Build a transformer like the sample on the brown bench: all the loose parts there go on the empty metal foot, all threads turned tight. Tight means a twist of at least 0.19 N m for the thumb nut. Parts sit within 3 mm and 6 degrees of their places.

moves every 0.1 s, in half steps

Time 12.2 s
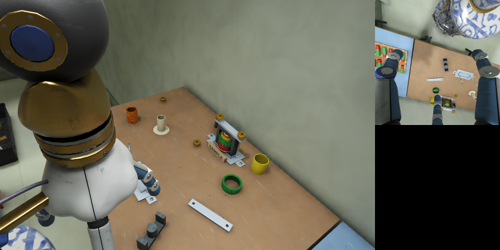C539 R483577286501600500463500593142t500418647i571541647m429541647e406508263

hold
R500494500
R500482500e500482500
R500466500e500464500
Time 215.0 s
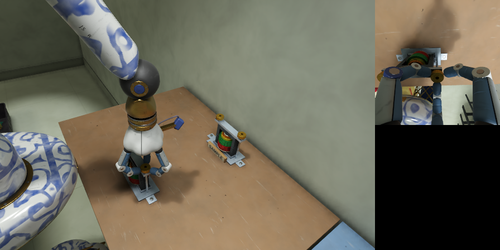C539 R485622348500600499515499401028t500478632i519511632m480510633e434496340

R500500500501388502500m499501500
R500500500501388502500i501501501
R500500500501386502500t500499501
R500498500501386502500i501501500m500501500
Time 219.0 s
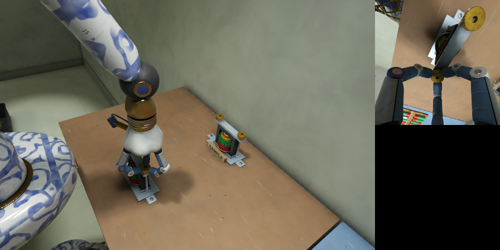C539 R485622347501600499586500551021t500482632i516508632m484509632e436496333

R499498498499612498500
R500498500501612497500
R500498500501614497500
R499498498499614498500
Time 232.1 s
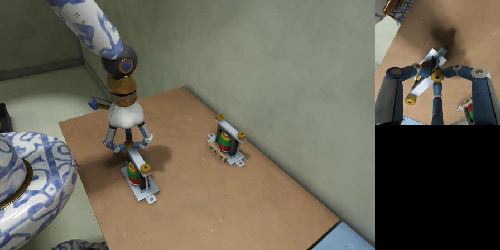C539 R470622369500600500571500571024t500479632i517510632m483510632e430495341

R500500500500554500500i501500500m504498500
R500500500500574500500t500501500i499500500m500499500
R500500500499582498500t500507497i491495495m508495494
R499500498499584498500t500514492i483490487m516490486
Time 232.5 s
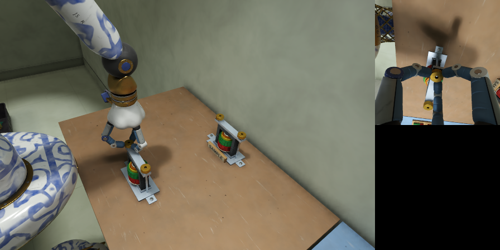C539 R470622369500600500598500522021t500480632i516508632m486510632e429495343

R500498500500584500500t500517489i479488482m521487480
R500498500500584500500t500514491i481490485m518487484
R500498500499584498500t500511494i485493490m514490489
R500498500499584498500t500512493i483492488m516488487
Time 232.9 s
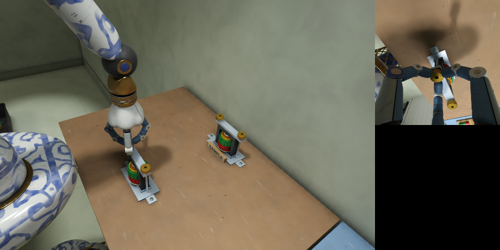C539 R470622368500600500592500461020t500480632i516508632m487510632e428495344

R501498502499586498500t500514491i481491485m518487484
R501498502500588500500t500515490i479490483m520486482
R501498502500584500500
R503498501499578498500
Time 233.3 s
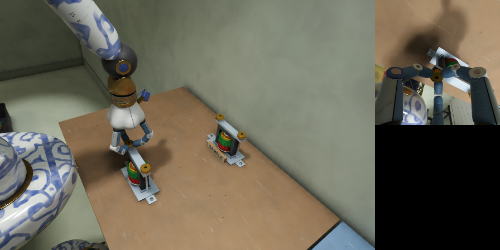C539 R470622368500600500552500415020t500480632i516508632m487510632e427495346

R503498503499570498500
R503498503499564498500
R503498503499558498500
R503498503499548498500
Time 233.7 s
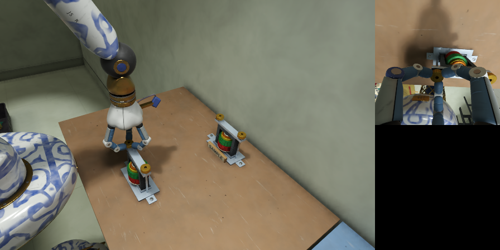C539 R470622368500600500510500401020t500481632i516508632m487510632e425495348

R505498503500528500500
Ri478490482m519485482
hold
hold
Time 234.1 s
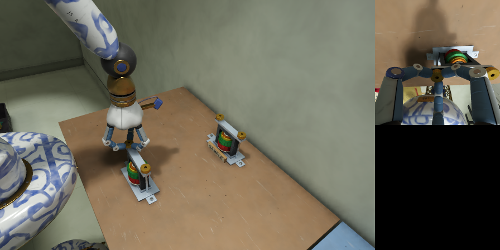C539 R470622368500600500502500400020t500481632i516508632m487510632e425495348

R505498503499512498500
R505498503499522498500
R505498503502526499500i477491482m519484482
R505498503502524499500
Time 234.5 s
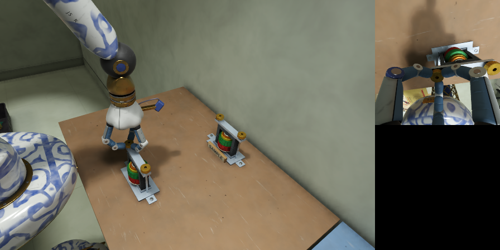C539 R470622368500600500488500401020t500481632i516507632m487511632e425495349

R505498503500516500500
hold
Ri476493481
Rm518482481
Rt500512493i481494487m514486487
R504496501t500504497i493498496m505495496
Rt500499500i500500501m500500501
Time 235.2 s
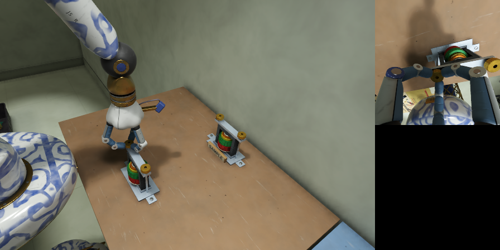C539 R470622368500600500484500401020t500481632i516507632m487512632e425495349

R504496501t500498500i501501500m499501500
R504494501t500498500i502501500m498500500
Rt500498500i503501500m499500499
R500496500t500495500i505503500m495502499
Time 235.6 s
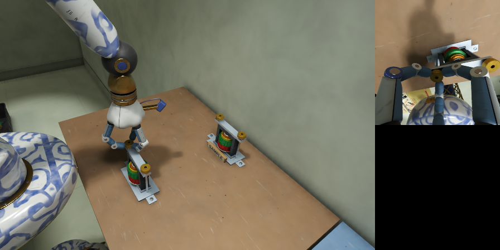C539 R470621368500600500483500401026t500478632i518508632m484514634e424495348

R500496500t500490501i509507500m488504498
R500494500t500487505i513509505m482506504
R500490500t500489506i511508506m487504506
R498486501m493502506
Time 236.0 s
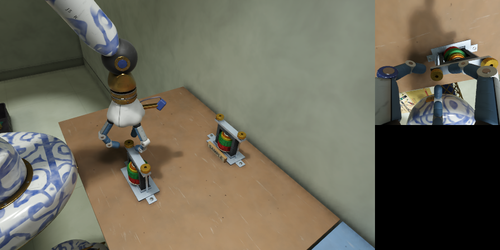C539 R470620369500600500483500401054t500465636i530516637m469519636e423495348

R500474500t500497503i503502503
R500460500i501501501
R500444500
R500434500
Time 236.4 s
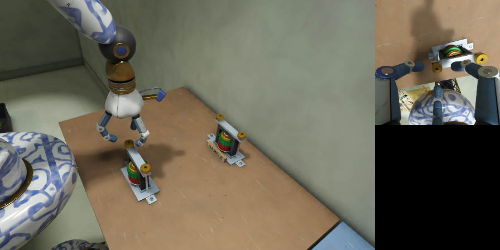C539 R470612369500600500483500401059t500463639i533519639m467519639e419492342

R500438500
R499450498
R500464500500500500500
R500478500
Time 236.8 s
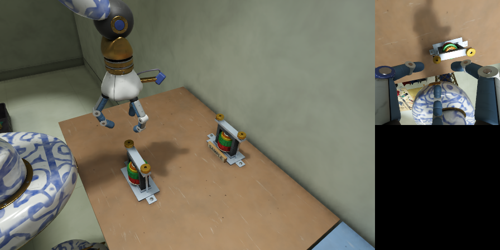C539 R470601368500600500483501401059t500462639i533519639m467519639e414491334

R501490502
hold
R500500500
hold
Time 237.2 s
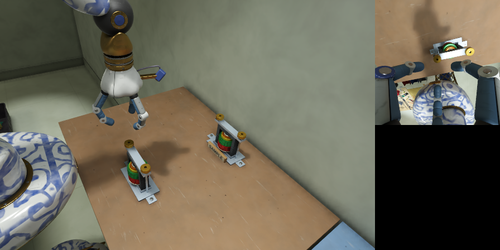C539 R470600369500600500483500401059t500462639i533519639m467519639e413490333

hold
hold
hold
hold
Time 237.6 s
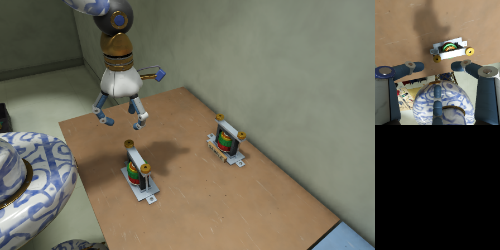C539 R470600368500600500483500401059t500462639i533519639m467519639e413490333

hold
hold
hold
hold
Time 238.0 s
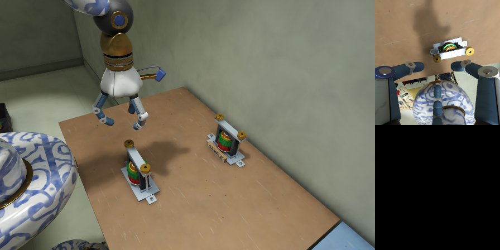C539 R470600368500600500483500401059t500462639i533519639m467519639e413490333

done
